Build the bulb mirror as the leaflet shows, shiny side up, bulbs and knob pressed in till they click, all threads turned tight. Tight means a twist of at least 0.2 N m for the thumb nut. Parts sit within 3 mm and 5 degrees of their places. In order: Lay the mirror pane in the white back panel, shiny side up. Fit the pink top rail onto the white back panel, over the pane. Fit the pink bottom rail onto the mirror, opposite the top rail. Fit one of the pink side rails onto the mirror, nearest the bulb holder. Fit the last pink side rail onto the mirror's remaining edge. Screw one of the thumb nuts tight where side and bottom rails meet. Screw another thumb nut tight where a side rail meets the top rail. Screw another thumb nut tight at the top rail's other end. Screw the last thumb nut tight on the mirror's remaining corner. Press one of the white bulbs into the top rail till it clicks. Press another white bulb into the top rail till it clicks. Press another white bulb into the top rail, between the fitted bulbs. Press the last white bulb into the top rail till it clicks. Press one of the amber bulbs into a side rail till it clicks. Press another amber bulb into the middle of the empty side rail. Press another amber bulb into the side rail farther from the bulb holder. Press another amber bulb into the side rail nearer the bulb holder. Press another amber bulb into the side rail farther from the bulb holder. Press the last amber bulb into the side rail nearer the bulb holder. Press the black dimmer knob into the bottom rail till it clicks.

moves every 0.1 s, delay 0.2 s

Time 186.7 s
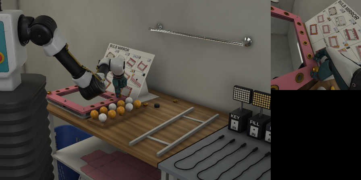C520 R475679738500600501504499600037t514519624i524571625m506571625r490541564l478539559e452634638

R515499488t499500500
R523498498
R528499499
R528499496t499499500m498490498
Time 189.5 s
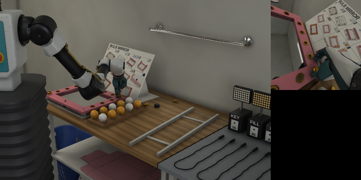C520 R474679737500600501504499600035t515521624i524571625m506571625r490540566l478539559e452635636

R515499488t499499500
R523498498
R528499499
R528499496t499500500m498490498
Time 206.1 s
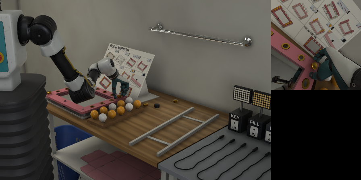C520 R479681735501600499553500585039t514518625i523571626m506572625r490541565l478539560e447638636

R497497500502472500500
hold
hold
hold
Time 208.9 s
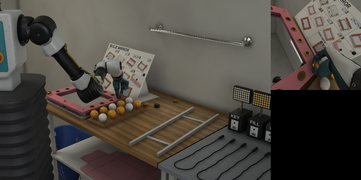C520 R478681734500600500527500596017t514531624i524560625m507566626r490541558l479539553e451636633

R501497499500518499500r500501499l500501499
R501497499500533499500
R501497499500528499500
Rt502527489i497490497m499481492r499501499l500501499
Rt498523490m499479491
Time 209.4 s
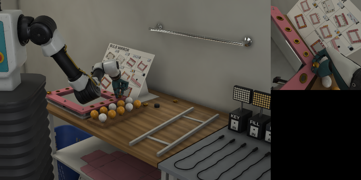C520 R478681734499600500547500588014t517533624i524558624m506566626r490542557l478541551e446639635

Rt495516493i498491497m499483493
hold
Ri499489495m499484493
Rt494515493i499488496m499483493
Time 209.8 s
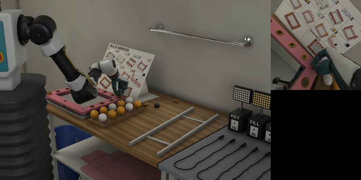C520 R478680736500600501556499583000t524546620i522556624m507563625r490543556l478542551e444639636

Ri498488495
hold
Rt495512494i498490496m499485493r500500501l500500501
R502500494499499499500t492498500i500500499m499494496r501498503l500500503
R502500493499496499500t491482504i501512501m499505499r500499505l501498506
R502500493499492500500t490476504i501515501m499508499r500498506l501498505
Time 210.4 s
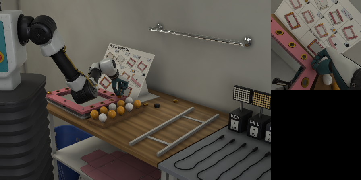C520 R478680735500600501555499583000t525546620i523556625m507563626r490542557l478542552e444639636

R502500494498484500500t488471505m500509500
R502502495498476499500t486472503m500506500r500500502l500500502
R501501499500470500500m500502500r500500502l500500502
R499499500500468500500t499499500m500499500r500500502
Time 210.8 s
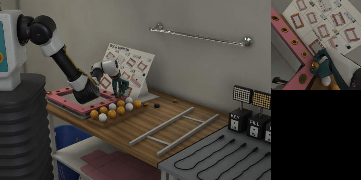C520 R479680734500600500542500591032t516524624i524570625m506571625r490540563l478540556e447638634

R498497500500473500500t502505500m500499500r500500502
R498497500t503507500r500500502l501500501
hold
hold
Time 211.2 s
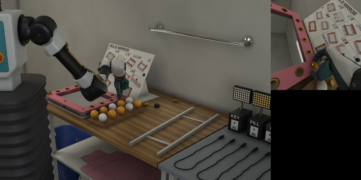C520 R479680734501600500505500600037t513519624i524571626m506572625r490541565l478540558e455634633

R499498499l500499501
R499498499500499500500
hold
R499497499
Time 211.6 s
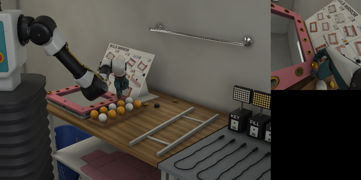C520 R479680734500600500504500600034t515522624i524571626m506572625r490541566l479539559e456633633

hold
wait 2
R500499500t500504500i500494500m500495500
R500499500500501500500
Rt500504500i500494500m500495500
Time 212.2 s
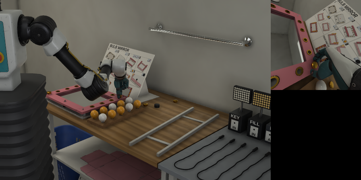C520 R479680734500600500503500600034t515522624i524571626m506572625r490540566l478539560e456633633

Rt500504500i500494500m500495500
Ri500494500m500495500
Rt500504500i500499500m500499500
Rt501504499i499496499m500498499
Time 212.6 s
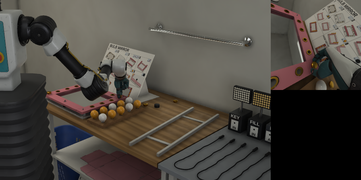C520 R479680734500600500504500600023t515527624i524564626m506566625r490540566l478539560e456633633

R499499498500501500500t502515496i498491497m500493497r500500498l501501498
R499498499500503500500t503525491i498485495m499487494r500500497
R499498499500506500500t503527490i497484494m499485494l501500497
R499498499500514500500t503527490i497483494m499485494r500500497l501500497
R500498499500521500500m500485494r500500497
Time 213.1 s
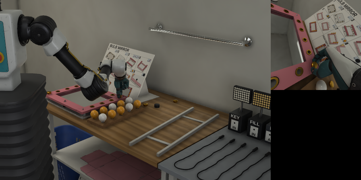C520 R479680734500600500507500600018t515530624i524562626m506564625r490541564l479540558e455634633

R500498499500517499500l500500498
Rt506528490r500500497l500500498
hold
R500498499500500500500t507528489i497486494r500501497l500501498
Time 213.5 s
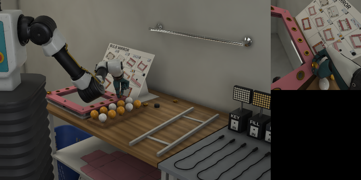C520 R479680734500600500527500596018t512530624i524561625m506564625r490540561l479540555e451636633

hold
hold
R500498499500517500500t507528489i497486495r500501498l500501498
R500498499500532500500
R500498499500527499500
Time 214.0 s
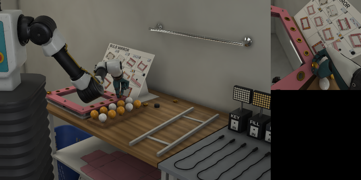C520 R479680734500600500528500596018t513530624i525561625m506564625r490541558l479540553e451636633

R501498499500512499500m499483492r499501499l500501499
hold
Rt498523491i497490496m499482492
Rt494517493i498490496m499484493r500501500
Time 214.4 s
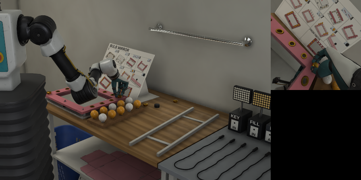C520 R478680735500600501556500583013t520533623i524557624m507565626r490542556l478541551e444639636

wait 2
Rt494519492i498492498m498484494
hold
Rt496510496i499496498m500492497
R502502494498499499500t500500499i500500499m501501500
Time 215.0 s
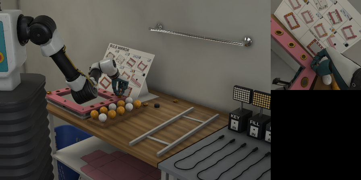C520 R478679735500600502556499583001t525541621i524552624m506562625r490543556l478542551e444639636

R502502494498496499500t500498499i500503499m501503500
R501502495498492500500t499495500i500504500m500505500
R501502495499484500500t496486502i502513501m500510500r500499502l500499501
R501502496499475500500t491482503i502517502m500511500r500500504l501497503
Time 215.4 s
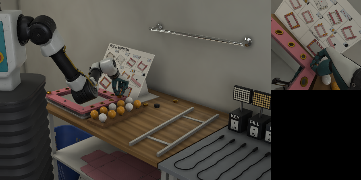C520 R478679735500600501554499584003t526541621i524554623m507564625r490543556l478542551e445639636

R501502497499469500500t489481503i501519502m500506500r500499504l500499504
R500500499500467500500t491489502i499514501m500499500r500498507l501498504
R499497500501473500500t496498501i498503500l501499506
R498497500i498497500
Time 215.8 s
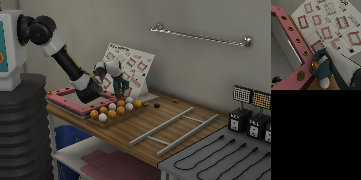C520 R479680733500600500528500596034t519524624i526571625m507575625r490542559l478540553e451636633

R498497500500495500500t501503500i499495500r500500502
R498498500500499500500r500500502
hold
hold
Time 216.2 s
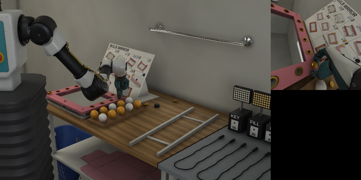C520 R479680734500600500504500600036t515521625i524573625m507572625r490540565l479539559e456633633

R499497499
hold
hold
hold
hold
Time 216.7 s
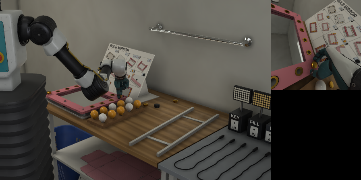C520 R479680734500600500504500600035t515522624i524572625m507572625r490540566l479539559e456633633

Rt500505500i500496500m500495500
R499500500
Rt500505500i500496500m500495500
Rt500505500i500496500m500495500
Rt500504500i500496500m500495500
R498498499500501500500t500502500i500496500m499500500
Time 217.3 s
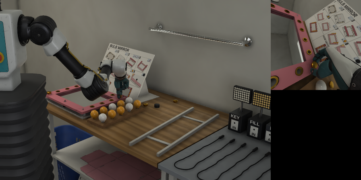C520 R479680734500600500504500600026t515526624i524568625m507567625r490540566l479539559e456633633

Rt500499499i500496500
Ri500495500m500501499
R499498499500502500500t501512497i499496499m500493498r500500499
R499498499500506500500t502521494i498492497m500489496r500500497l500500498
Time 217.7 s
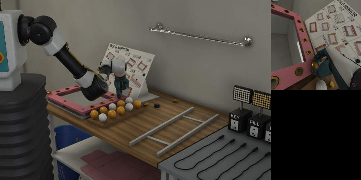C520 R479680734500600500505500600023t515527624i524564626m506567626r490540566l479539559e456633633

R499499499500515500500l501500497
R499498500500521500500t502521494i498491497m500488496r500500497
R500498500500516500500t502521493i499490497r500500497l501501497
Ri499491497m499487495r500500497
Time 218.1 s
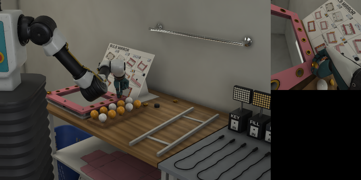C520 R478680734500600500514500599019t515530624i524563625m506565625r490540564l479539558e454634632

Rt504524492i499490497m499485494r500500497l500500498
Rt504527490i498490496m499484493r500500497l500500498
R500498499t504528489i497489496m499484493l500500498
Ri497489496r500501497l500501498
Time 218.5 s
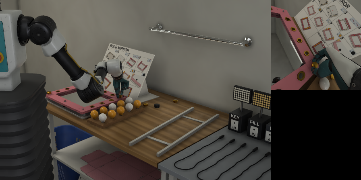C520 R478680734500600500528500596018t514530624i524561625m506565626r490540561l479540555e451636633

Rt504528489
hold
Rr500501499l500501499
R500498499500510499500
R500499499500526499500
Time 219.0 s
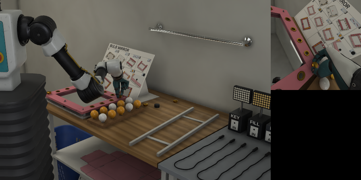C520 R478680734500600500528500596018t514531624i524562625m506565625r490541557l479540552e451636633

R500498500500530499500t505528489r499501499l500501499
R500498499500519500500
R501498499
Rt510528489m500483492r500501500
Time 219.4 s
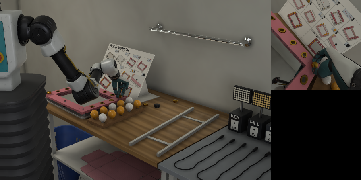C520 R478680734500600501554499584018t511531624i524562625m506566626r490542556l478542551e445639635

hold
hold
R500499499499518500500t511528489
R500498499499533500500
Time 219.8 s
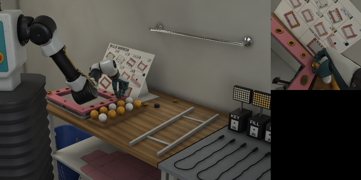C520 R478680734500600501556500583018t511531624i524562625m507565625r490543556l478542551e444639635

R499498500500527499500
R498498500500512499500t511529488i497486495m499485494
hold
hold
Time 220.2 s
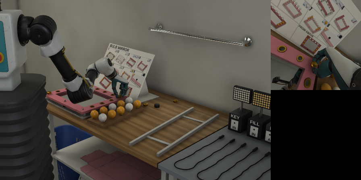C520 R479680734501600500579499562018t512531624i524564625m506563624r490543556l478542551e438641641

Rt512529488i497485495m499486494
hold
hold
Rt506515496i498492498m500493498
Rt499500500i500499500m501500500
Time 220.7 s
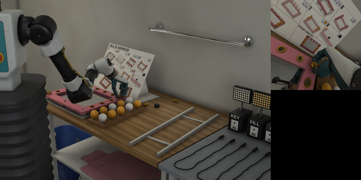C520 R479680733501600500579500562018t513531624i524564626m505563625r490543556l478542551e438641641

Rt499498500i500502500m501503500
Rt500496500i500504500m500504500
Rt502490500i500509500m500509500r500499502l500499501
Rt503490500i499508500m500510500r500500504l501497503
Rt502494500i499505500m500506500r500499504l500499504
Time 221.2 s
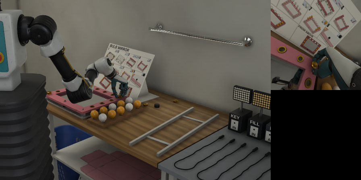C520 R479680734500600500579500562028t512526624i524569626m506568625r490543556l478542551e438641641

Rt502499500m500501500r500497505l500499503
Ri500499500r500497504l501499505
Rr500499504l501499504
Rr500501503l501499504
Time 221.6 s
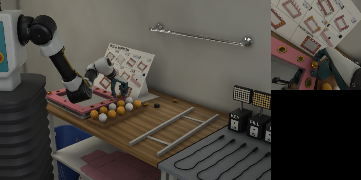C520 R479680734500600500579500562039t515520624i523574626m506574625r490540562l478540555e438641641

Rr500500502
Rr500500502
Rr500500501
R499493499
R499486495
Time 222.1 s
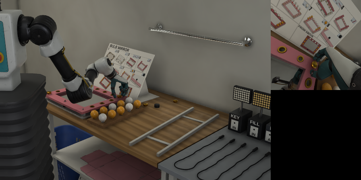C520 R479680734500600500579500562038t515520624i524573626m506574625r490540566l479539559e438641641

R499478483
R500475467500499500500
R507482453500497500500
R517491449500496500500
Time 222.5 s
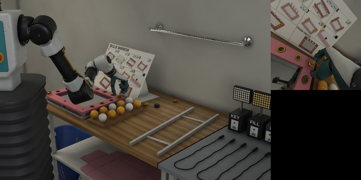C520 R479673728501600500579499562038t515520624i524573626m506574625r490540566l479539559e442641634

R535498471499496501500
R551499500499496501500
R559498522
R558499530500498500500
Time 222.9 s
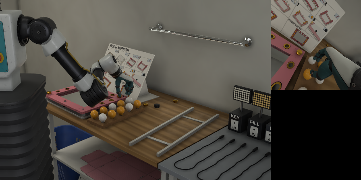C520 R492672716500600500575500566038t515520624i524573626m506573625r490540566l479539559e460632620

R549501528
R538504522501499499500
R521507512501499499500
R509507505
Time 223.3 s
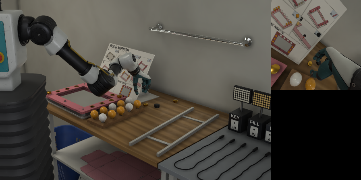C520 R511672726499600499574501567038t515520624i524573626m506573625r490540566l479539559e463627632

R502505501
hold
hold
hold
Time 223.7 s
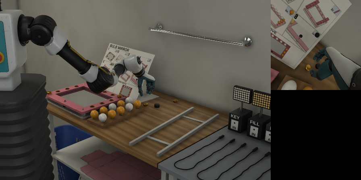C520 R515675728500600500573500568038t515520624i524573626m506573625r490540566l479539559e461627639

hold
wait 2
R499512499
R499526498
R499533498
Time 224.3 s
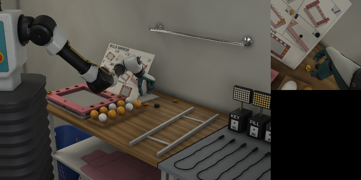C520 R515676729500600500573500568038t515520624i524573626m506573625r490540566l479539559e461627639

R499528499
R499520499
R498513499
R499505499
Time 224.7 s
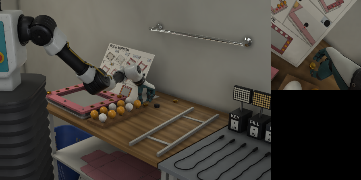C520 R515689728500600500573500568038t515520624i524573626m506573625r490540566l479539559e456630642

R499501499
hold
hold
hold
Rt500504500i500494500m500495500
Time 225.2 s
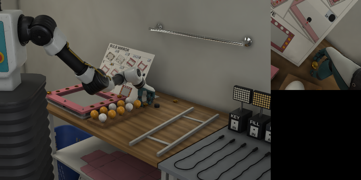C520 R515691728500600500573500568038t515520624i524573626m506573625r490540566l479539559e456630643

R499498499499499500500
Rt500504500i500494500
R499498500500500500500t500504500i500494499m500495500
Rt500504500i500494500m500495500
Ri500494500
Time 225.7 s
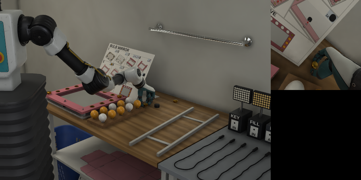C520 R515691728500600499573500569027t515525624i524566626m506568625r490540566l479539559e456630643

Rt500504500i500498500m500495500
Rt500501500i500498500m501500500
Rt500506499i499497499m500498499r500500499
Rt501510497i499494498m500496498r500500497l500501498
Ri499495498l501500497
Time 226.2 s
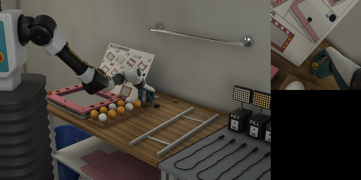C520 R515691728500600500573500568022t515526625i524562626m506565626r490540566l479539559e456630643

Rt501510498i499494499m500495499r500500497
Rt501509498r500500497l501501497
Ri499494498m500495498r500500497l501500498
Ri499494498r500500497l500500498
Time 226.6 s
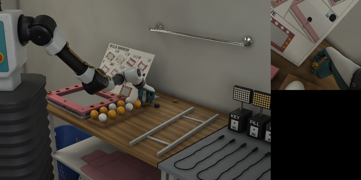C520 R515691728500600500573500568020t515528624i524561626m506564625r490540563l479539557e456630643

R499497499r500500497l500500498
R499492499
R499485499
R499473499r500501498l500501498
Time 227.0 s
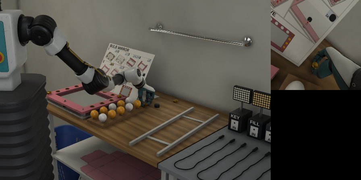C520 R515691728500600500573500568019t515528624i524561626m506564625r490540560l479539554e456630643

R498464498500498500500
R493459494500491500500
R487463488500482500500r499501499l500501499
R481474484500474500500t501510497
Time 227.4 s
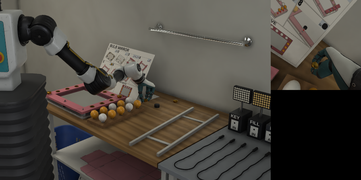C520 R515680728500600500572500570019t515528624i524561626m506564625r490541557l479540552e461628637

R477486482500470500500t501512497i499494498m500495498r500501499
R476495483500468501500t501513497i499493498m500494498r500502499l500501500
R479497485500467501500
R483498489500467501500
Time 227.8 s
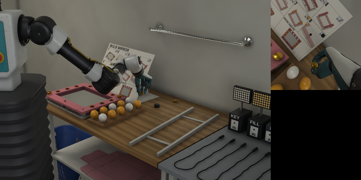C520 R507672722501600500543500590019t515528624i524561626m506564625r490542556l478541551e473619621

R487498492500467501500
R491498497500468501500
R496498501500468500500
R499498505500467500500
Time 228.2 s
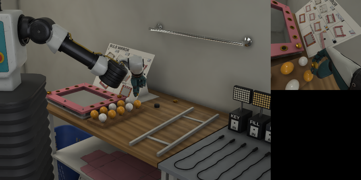C520 R501672717500600500499500600019t515528624i524561626m506564625r490543556l478542551e479611618

R500499508500468501500
R500500508500471501500
R500502507500476500500
R500504504500483500500
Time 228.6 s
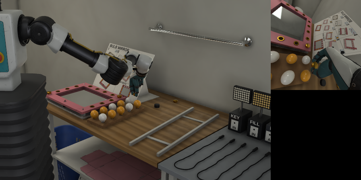C520 R501672719500600499461501592019t515528624i524561626m506564625r490543556l478542551e477612627

R499505502500490500500t501510497i498494498
Rt501509498m500495498
R499499499500499499500i499495498
hold
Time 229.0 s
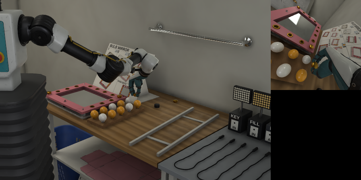C520 R501675722499600500439500579019t515528624i524561626m506564625r490543556l478542551e472614641

Rm500496499
hold
hold
hold
